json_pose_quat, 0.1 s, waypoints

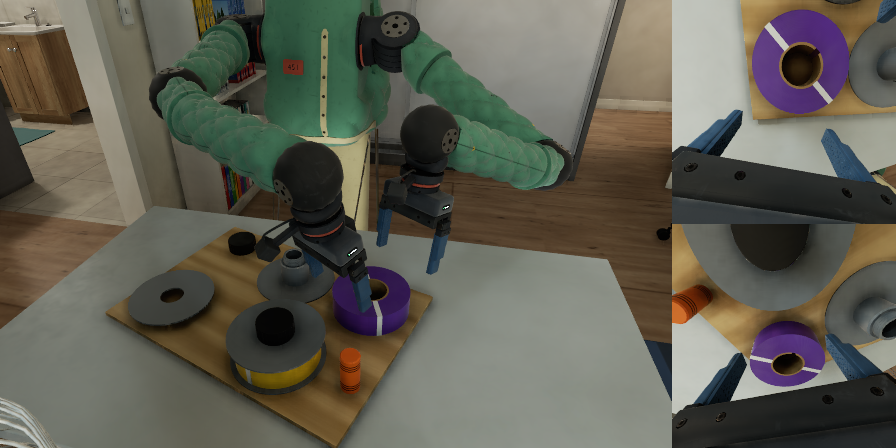R 878 272 95, -19 13 -97, -57 -82 0, 102. L 763 366 92, 13 -9 -99, -55 -83 0, 102. Camera 1398 406 534, -83 -22 -52, -24 97 -2
{"right": {"position": [0.878, 0.272, 0.095], "rotation": [0.032, -0.948, 0.297, 0.110], "gripper": 0.102}, "left": {"position": [0.763, 0.366, 0.092], "rotation": [0.025, 0.954, -0.287, 0.077], "gripper": 0.102}}

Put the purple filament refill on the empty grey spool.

{"right": {"position": [0.880, 0.274, 0.090], "rotation": [0.033, -0.947, 0.299, 0.109]}, "left": {"position": [0.777, 0.348, 0.092], "rotation": [0.022, 0.952, -0.298, 0.066]}}
